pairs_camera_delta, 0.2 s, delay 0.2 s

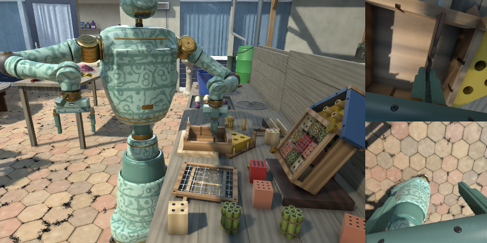R -404 30 933, -2 94 34, -98 5 -18, 110. L 150 41 1166, -1 94 35, 100 4 -8, 5. Base. Camera 514, 1 -94 -34

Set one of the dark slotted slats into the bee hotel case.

R: position x=+0 y=+0 z=+0 | L: position x=+0 y=+11 z=+3 grip=-5 | base forward=+0 left=+0 turn_left=+0.0
